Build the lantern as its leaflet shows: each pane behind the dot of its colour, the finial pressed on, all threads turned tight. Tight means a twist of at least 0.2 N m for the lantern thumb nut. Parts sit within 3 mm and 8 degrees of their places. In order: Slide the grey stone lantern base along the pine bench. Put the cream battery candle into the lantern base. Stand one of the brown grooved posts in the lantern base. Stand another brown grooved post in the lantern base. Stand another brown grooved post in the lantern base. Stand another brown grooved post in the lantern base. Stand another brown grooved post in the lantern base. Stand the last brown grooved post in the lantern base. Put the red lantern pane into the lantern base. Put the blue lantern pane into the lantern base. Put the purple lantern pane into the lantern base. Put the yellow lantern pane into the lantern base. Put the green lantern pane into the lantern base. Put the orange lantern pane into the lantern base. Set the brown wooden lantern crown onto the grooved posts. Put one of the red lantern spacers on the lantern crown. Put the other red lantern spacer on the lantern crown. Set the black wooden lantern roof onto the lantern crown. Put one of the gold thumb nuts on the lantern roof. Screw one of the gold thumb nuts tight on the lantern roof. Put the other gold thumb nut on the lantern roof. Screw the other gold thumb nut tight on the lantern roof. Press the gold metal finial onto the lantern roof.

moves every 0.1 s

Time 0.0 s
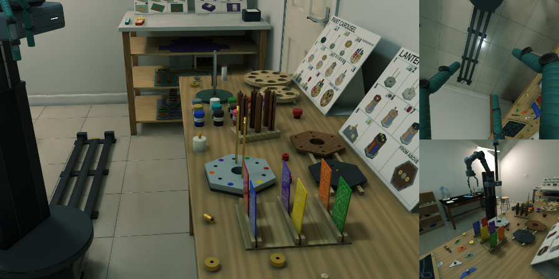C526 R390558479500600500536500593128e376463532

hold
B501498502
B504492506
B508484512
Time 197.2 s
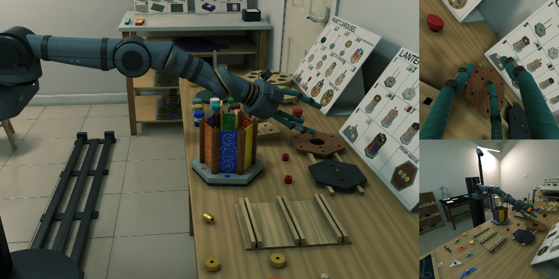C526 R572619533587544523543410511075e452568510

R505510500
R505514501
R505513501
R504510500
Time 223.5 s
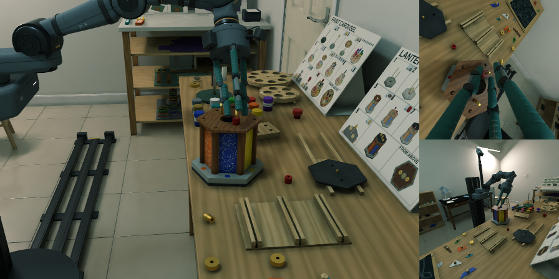C526 R516589480511574434513433427031e450536531

R498477510505485507500
R497479517508478510500
R496482524509473511500
R495487529510471511500
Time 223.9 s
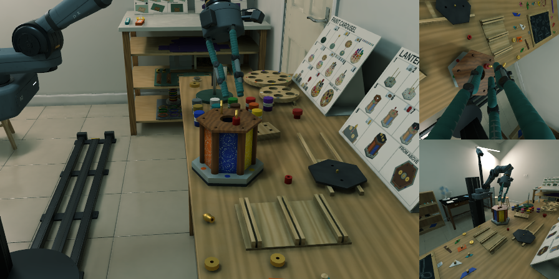C526 R515580488520583449548446431031e443523530

R494491532510472509500
R494495532509474507500
R495498532507477506500
R496500528505481504500
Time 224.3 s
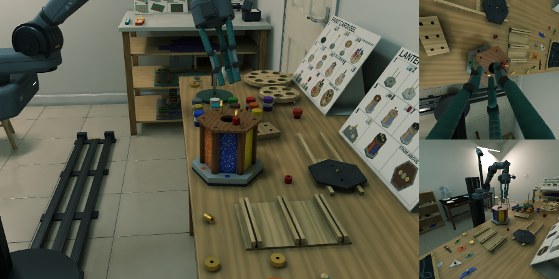C526 R512578502527591467576459449031e435513531

R497501523504484503500
R497501516503488502500
R498502510502492501500
R499501505
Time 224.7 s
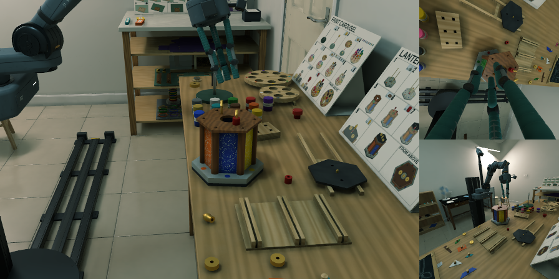C526 R511579508529592475584462461031e431510531

hold
hold
hold
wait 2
B500497500
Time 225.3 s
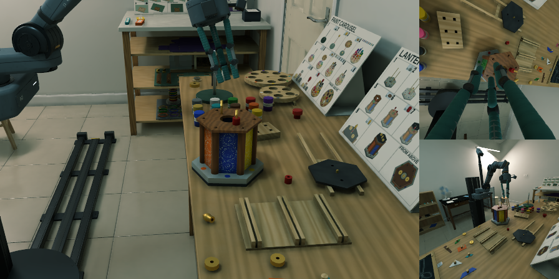C526 R511579508529592475584463460031e431510531

B500491500
B500481500
B500470500
B500461500
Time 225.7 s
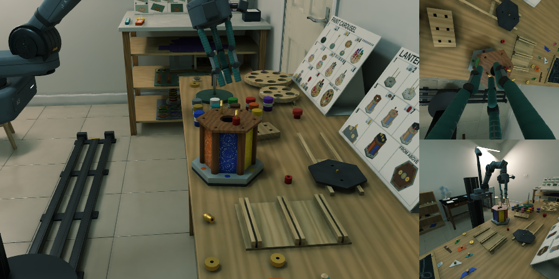C526 R512579501529592475584462460031e432510524

B499453499
B499446499
B500441499
B500437500
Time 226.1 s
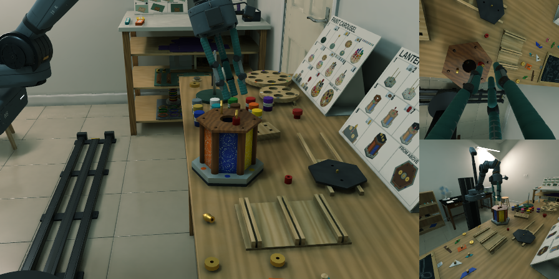C526 R515579474529592475584463460031e434510501

B500434500
B500432499
B500433499
B500435499
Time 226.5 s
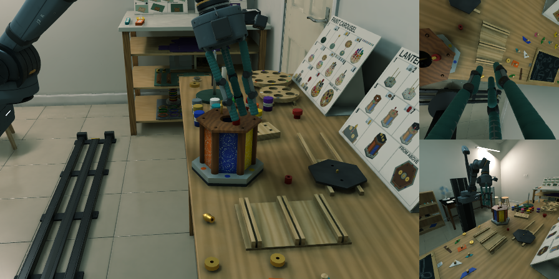C526 R518579444529592475584463460031e437510471

B499439500
B500443500
B501450499
B500457499
